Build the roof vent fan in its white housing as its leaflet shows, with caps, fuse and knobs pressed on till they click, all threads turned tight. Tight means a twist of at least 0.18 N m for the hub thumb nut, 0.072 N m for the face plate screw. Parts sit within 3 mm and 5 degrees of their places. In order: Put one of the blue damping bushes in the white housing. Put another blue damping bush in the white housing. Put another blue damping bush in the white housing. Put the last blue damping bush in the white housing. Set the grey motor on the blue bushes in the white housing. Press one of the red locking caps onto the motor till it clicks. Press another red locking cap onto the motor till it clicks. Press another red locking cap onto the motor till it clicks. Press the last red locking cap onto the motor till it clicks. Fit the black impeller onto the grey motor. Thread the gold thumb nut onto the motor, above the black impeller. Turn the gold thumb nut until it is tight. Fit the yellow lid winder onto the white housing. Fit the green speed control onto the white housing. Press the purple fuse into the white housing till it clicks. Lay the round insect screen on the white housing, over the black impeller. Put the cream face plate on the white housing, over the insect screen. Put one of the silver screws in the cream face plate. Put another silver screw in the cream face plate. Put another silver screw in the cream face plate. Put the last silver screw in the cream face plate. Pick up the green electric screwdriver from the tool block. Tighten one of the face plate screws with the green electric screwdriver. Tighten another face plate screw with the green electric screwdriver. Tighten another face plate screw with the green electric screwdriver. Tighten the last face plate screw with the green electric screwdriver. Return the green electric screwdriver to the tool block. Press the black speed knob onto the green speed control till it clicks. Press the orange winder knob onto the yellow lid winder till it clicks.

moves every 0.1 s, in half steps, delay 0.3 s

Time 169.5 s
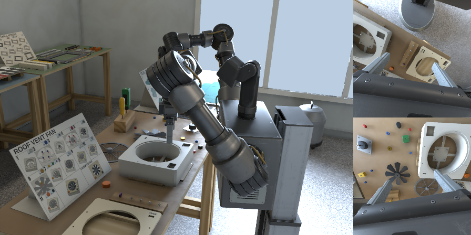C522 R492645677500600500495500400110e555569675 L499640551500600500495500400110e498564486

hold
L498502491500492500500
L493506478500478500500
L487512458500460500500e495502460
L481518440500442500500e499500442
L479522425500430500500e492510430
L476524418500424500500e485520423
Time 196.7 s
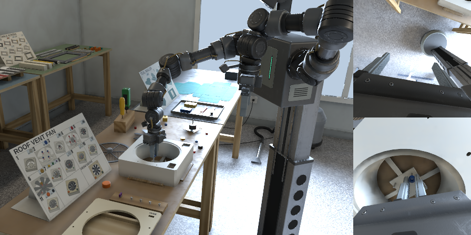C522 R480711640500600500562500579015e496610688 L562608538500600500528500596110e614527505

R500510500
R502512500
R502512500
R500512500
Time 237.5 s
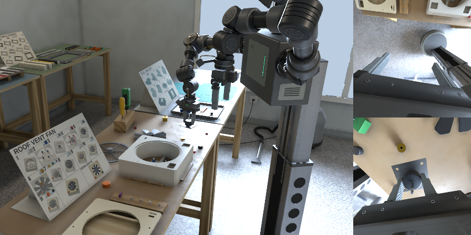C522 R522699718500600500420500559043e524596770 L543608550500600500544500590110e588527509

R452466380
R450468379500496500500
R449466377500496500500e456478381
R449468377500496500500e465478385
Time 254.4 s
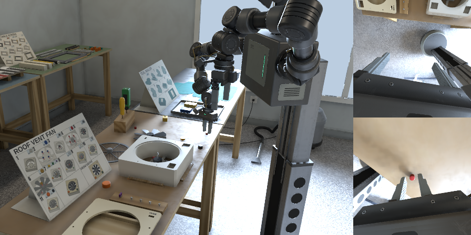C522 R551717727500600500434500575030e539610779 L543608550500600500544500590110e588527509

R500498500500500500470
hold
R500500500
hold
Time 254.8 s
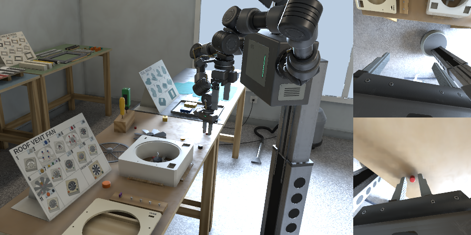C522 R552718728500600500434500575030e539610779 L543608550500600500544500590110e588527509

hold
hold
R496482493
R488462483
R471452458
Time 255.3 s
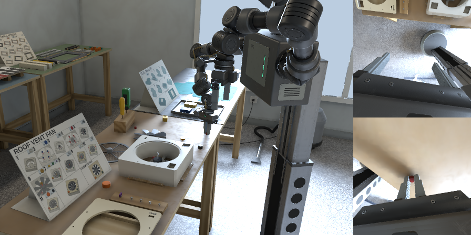C522 R551718727500600500434500575013e539610779 L543608550500600500544500590110e588527509

R457456437e423488435
R443456417
R432454404
R430456397
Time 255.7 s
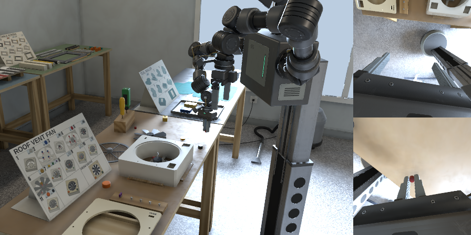C522 R548710722500600499434500575013e531608773 L543608550500600500544501590110e588527509

R429458393500498500500
R430460393
R430460393e445462391
R430462395
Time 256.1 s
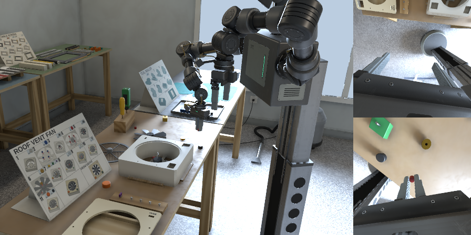C522 R534702702500600500434500575013e513603751 L542608550500600500544500590110e588527509

R430462393
R431464391
R433468392500502500500
R433478390
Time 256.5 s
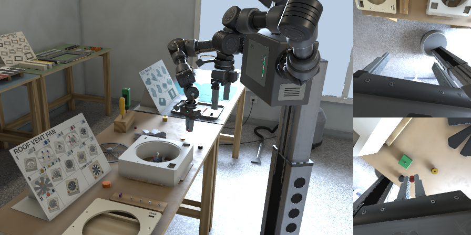C522 R520694681500600500434500575013e503596730 L543608550500600500544500590110e588527509

R436490388
R440514389
R446542397
R458570414
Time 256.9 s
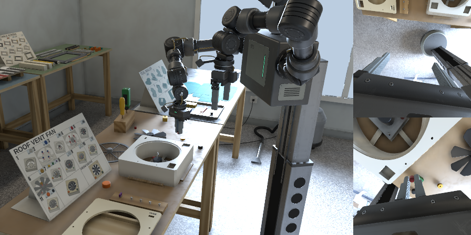C522 R506688658501600500434500575013e500592709 L543608550500600500544500590110e588527509

R470584435500498502500
R483578465
R493560488
R498534501
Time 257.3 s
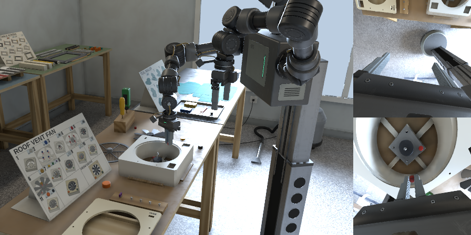C522 R496698638501600500434500575013e504601689 L543608550500600500544500590110e588527509

hold
R501502502
hold
hold
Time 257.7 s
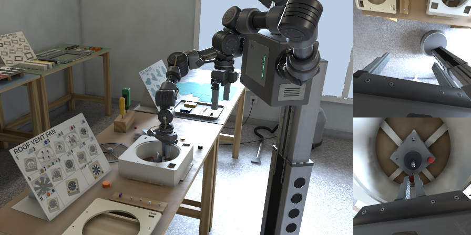C522 R494708635500600500434500575013e506606685 L543608550500600500544500590110e588527509

R500502500
R500506500
R500510500
R500510500
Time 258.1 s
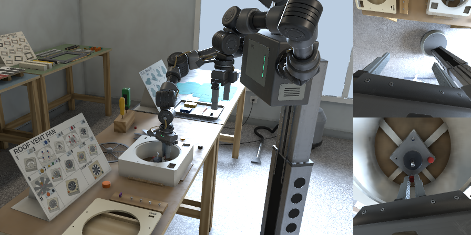C522 R494708635500600500434500575013e506606685 L543608550500600500544500590110e588527509

R500510500
R500510500
R500510500
R500510500
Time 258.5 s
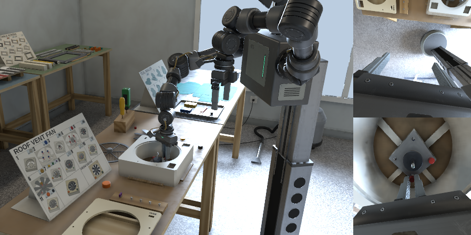C522 R494710635500600500434500575013e506608684 L543608550500600500544500590110e588527509

R500510500
R502510500
R502508500
hold
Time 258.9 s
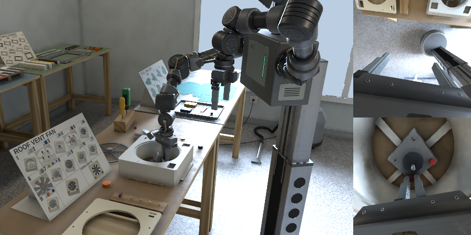C522 R494712635500600500434500575013e507609684 L543608550500600500544500590110e588527509

R500500500
hold
hold
hold
hold
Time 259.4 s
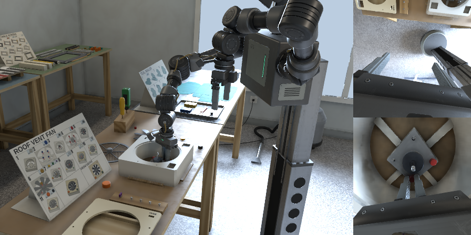C522 R494713635500600500434500575013e507610684 L543608550500600500544500590110e588527509

hold
R502510500
R502518500
R502518500
R502516500
R502508500
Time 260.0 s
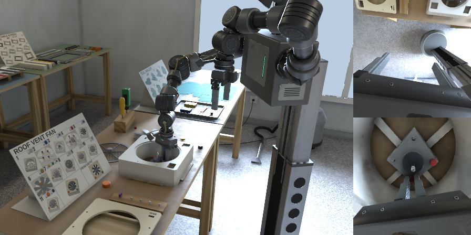C522 R494713635500600500434500575013e507610683 L543608550500600500544500590110e588527509

R502498500
R502496500
hold
hold
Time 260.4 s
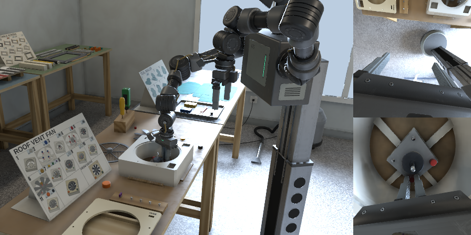C522 R494713635500600500434500575013e507610684 L543608550500600500544500590110e588527509

R502496500500500500511
hold
hold
hold
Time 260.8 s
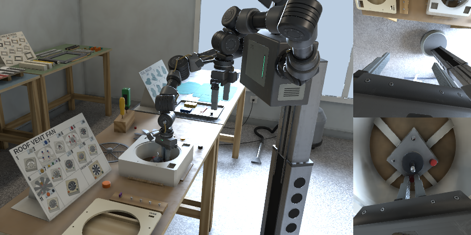C522 R494713635500600500434500575013e507610684 L543608550500600500544500590110e588527509

R502496500
R500478502
R498454508500502500506
R496426528500510500500
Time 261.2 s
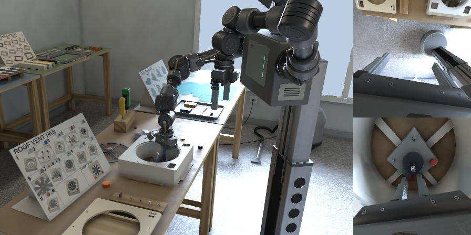C522 R494712635500600500434500575024e507609684 L543608550500600500544500590110e588527509

R496412551500518500500
R495414581500528500500
R496430606500534498500
R496452624500536498500
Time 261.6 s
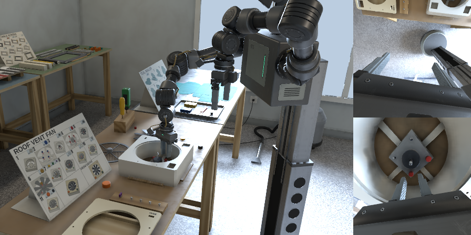C522 R494701638500600500437500578030e503601693 L543608550500600500544500590110e588527509

R498474631500536498500
R503496634500534500500e514492626
R506510633500534500500e524496627
R508518633500532498500
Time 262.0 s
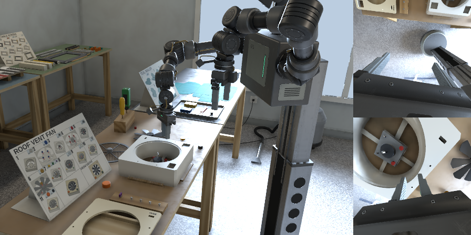C522 R493689660500600500457500590030e501595718 L543608550500600500544500590110e588527509

R506520631500532498500
R506518633500534500500
R504516630500534500500
R503512626500534500500
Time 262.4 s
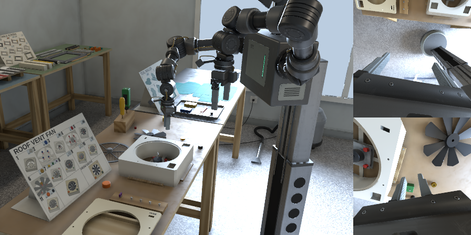C522 R494690687500600500479500598030e507595743 L543608550500600500544500590110e588527509

R502506615500532500500
R501502591502526500500
R500500562502518500500e526486537
R499500531500510500500e512490517
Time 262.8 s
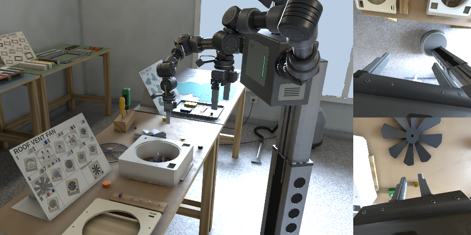C522 R495694713500600499504501600030e519595764 L543608550500600500544500590110e588527509

hold
R500500500
hold
hold
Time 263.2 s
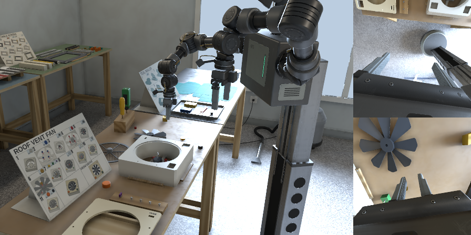C522 R495694725500600499515501599030e523593769 L543608550500600500544500590110e588527509

B502500496
B509500485
B518500468
R495504503 L491502502 B525499453
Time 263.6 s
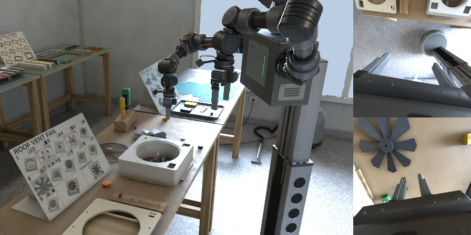C522 R495694725500600500515500599030e523593769 L542608550500600500544500590110e587527509

L486502505 B532498441
B536498436
R499502504 B538498434
B536498435
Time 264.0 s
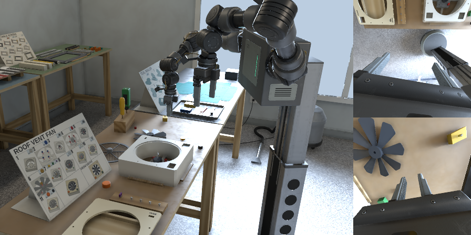C522 R496693740500600500528500596030e530593780 L520608560499600500556500583110e559527514

B533498440
B527499452
B519499466
B509500482
